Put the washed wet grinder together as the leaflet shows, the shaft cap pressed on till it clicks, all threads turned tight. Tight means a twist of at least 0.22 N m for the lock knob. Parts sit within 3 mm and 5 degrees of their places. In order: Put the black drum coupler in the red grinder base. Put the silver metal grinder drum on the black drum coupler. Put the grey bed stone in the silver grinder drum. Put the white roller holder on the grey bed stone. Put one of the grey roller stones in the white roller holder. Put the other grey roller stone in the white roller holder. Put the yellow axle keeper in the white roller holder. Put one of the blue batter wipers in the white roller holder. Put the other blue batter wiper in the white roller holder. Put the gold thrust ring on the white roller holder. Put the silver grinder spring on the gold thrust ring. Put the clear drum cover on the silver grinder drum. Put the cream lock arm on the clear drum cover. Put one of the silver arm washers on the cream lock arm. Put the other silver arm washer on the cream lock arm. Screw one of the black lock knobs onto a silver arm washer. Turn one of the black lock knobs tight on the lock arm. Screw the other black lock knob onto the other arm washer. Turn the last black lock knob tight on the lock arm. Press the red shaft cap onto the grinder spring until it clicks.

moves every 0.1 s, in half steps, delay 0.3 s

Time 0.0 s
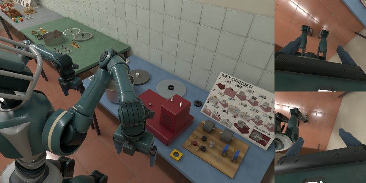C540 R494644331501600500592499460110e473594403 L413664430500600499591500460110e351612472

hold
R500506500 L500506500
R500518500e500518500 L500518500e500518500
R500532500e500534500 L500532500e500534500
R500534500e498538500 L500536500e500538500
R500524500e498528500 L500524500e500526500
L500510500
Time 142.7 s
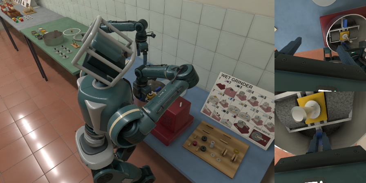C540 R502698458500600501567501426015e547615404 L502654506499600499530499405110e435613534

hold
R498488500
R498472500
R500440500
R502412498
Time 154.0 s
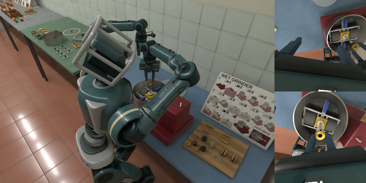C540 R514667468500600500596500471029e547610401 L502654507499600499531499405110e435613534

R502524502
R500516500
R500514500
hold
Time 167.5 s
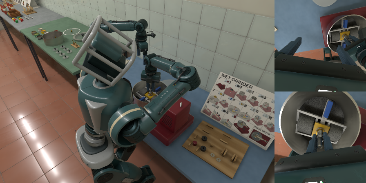C540 R515687470500600501596500470019e550617404 L502654507499600499531499405110e435613534

hold
hold
R498490500500498500500 L529532512500502500462
R498472500 L558562525
R502442500 L572578532500502500500
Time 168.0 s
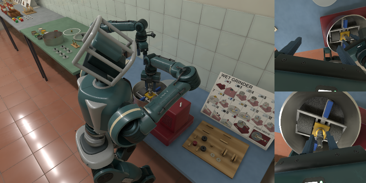C540 R515687470500600501596500470036e550617404 L502654507499600499531499405110e435613534

R504420494500502500540 L572576532
R514424473500506500540e501462462 L572576530500504498500e558514499
R530442452500512500540e511468441 L572578530e560514497
R544462431500516500540e524478422 L572578530500504500500
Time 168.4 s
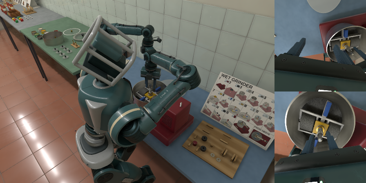C540 R515676469500600501596500471040e549613402 L516669513499600499529500404078e445616536

R553474418500520500540e529488408 L570578532
R555480410498522502540e526494400 L568580530500502498500
R555480410498522502534e520498397 L568580530502502498500
R555480410498522500500e514502397 L568580530502504498500
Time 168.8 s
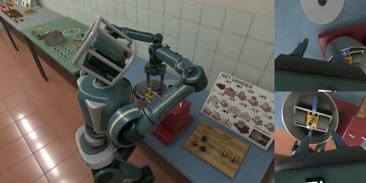C540 R522667458500600501593500462072e552609391 L529683519498600499527499404072e455619535

R555482410498522500500e508506398 L568580530
R555482410498522500500e504512398 L568582530500502498500
R557480410500520500500e496514399 L568580530500502498500
R557480410500520500500 L564576527500504498500
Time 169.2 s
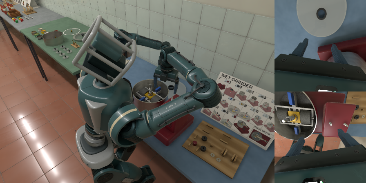C540 R534662439500600501585501447108e556608369 L543700525498600500525500403072e469627532

R555482410498522500500 L554570522
R555480410498522500500 L533558513
R555480410498522500500 L512542505
R555480410498522500500e474524426 L502520502
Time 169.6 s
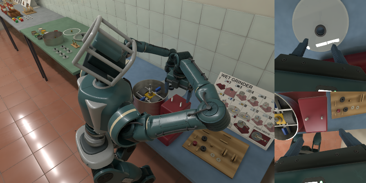C540 R547658420499600502576502435110e556611347 L556717532499600499523500403072e484639526

R553482418498520498500 L502506500
R534488449498512498500
R514496481
hold
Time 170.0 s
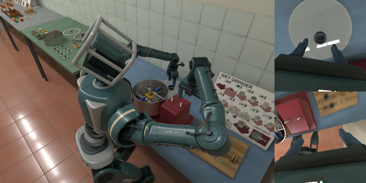C540 R558654400499600501564502423110e552618329 L559724533499600500523500403072e489646523

hold
R500500500 L500520500
L500542502
L500554502
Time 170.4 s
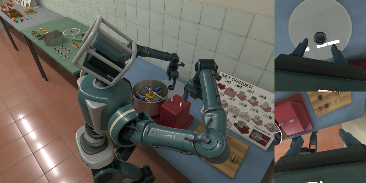C540 R561653396500600501562501421110e550620324 L559724533499600500523500403072e489646523

L500548502
L500534500
L500522500e504508494
Le504500496
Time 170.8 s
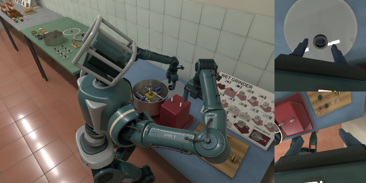C540 R562653396500600501562500421110e550620325 L559734533499600500523500403072e490653522

hold
L500500500
L500500500500500500460
L500500500500500500460
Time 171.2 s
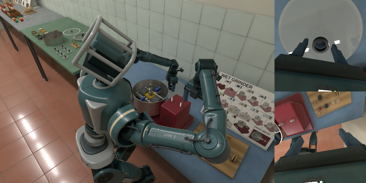C540 R562653396500600501562500421110e550620325 L559737533499600500523500403072e491654521

L500500500500500500460
L500500500500500500460
L500500500500500500460
L500500500500500500490
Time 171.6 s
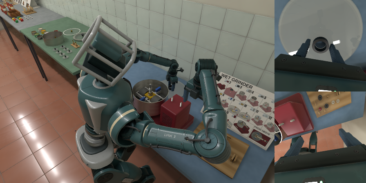C540 R561653396500600501562500421110e550620325 L559737533499600500523500403050e491654521

L500500500500500500490
L500500500500500500490
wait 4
L500470500
L500438500
L500408500
L498398498e487440511
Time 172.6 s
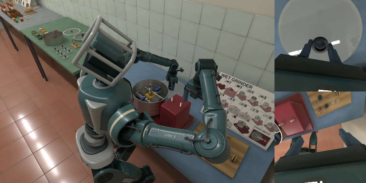C540 R561653396500600501562500421110e550620325 L559737533499600500523500403047e491654521

L496394494e485438509
L493396485e483440507
L490400475e480440504
L486400469
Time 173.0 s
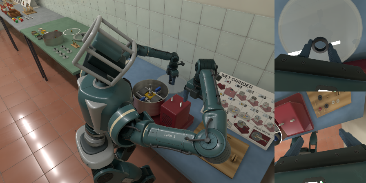C540 R562653396500600501562500421110e550620325 L559720533499600500523500403047e488644524

L485400465
L485402463
L482410454e480450494
L476422444e481450492
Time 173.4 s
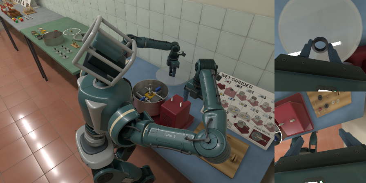C540 R562653396500600501562500421110e550620325 L557698528500600500523500403047e483631525

L470438429e478456494
L465450417e478462496
L463458411e481464492
L461460409e485466489
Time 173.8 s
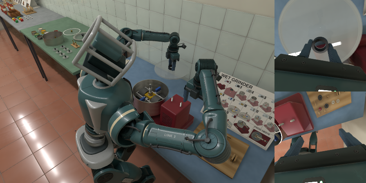C540 R562653396500600501562500421110e550620325 L553679519500600500523500403047e479620524

L461468407e489468487
L459474406e495470484
L459482404e500472480
L460486402e504474476
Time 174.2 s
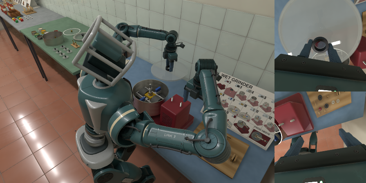C540 R562653396500600501562500421110e550620325 L545669500500600500523500403047e474612523

L460488400e508474473
L458490400e511472469
L458490402e511472463
L461490411e513474461
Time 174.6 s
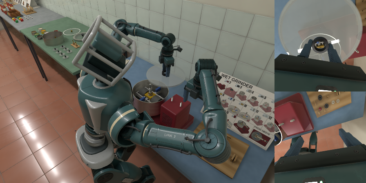C540 R562653396500600501562500421110e550620325 L537665479500600500523500403047e474606518

L477494442e508484475
hold
L500498500
hold
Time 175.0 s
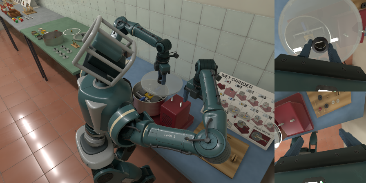C540 R561653396500600501562500421110e550620325 L529663458500600500523500403047e476600511

hold
B498505500
B496513500
B494521501
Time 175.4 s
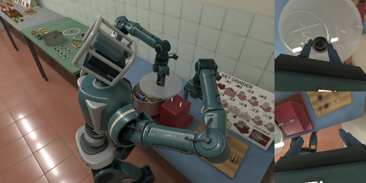C540 R562653396500600501562500421110e550620325 L528663456499600499523500403047e477599510

R498498504500500500500 B492526501
B491529501
B491528501
B493523501
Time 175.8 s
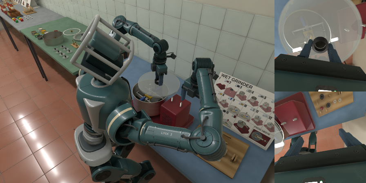C540 R558653400500600501562501421110e547620328 L524663459499600500523500403047e473599513

B495516501
hold
hold
hold
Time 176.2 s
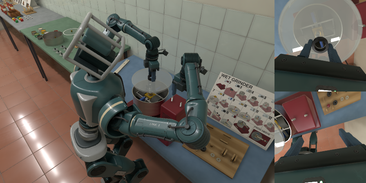C540 R549653409500600501562501422110e539620337 L515663468500600499523499403047e464599522

hold
hold
hold
R500500498
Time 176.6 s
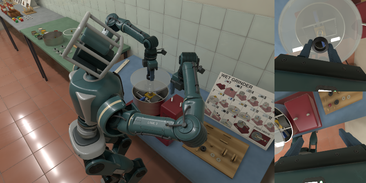C540 R548653410500600501562501422110e537620338 L514663469499600499523500403047e463599523

hold
hold
hold
L500508502
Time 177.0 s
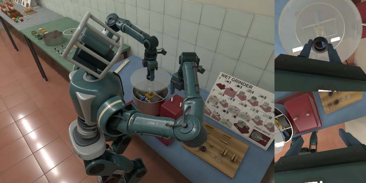C540 R548653410500600501562501422110e537620338 L514663469499600499524500403047e463599523

L500516502
L500520502
L500518500
L500510500
hold
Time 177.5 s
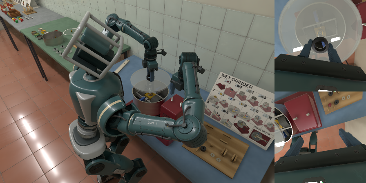C540 R548653410500600501562501422110e537620338 L514664470499600500523500403047e463600523

L500500500
hold
L500502500
L500518500500502500500
L500536500
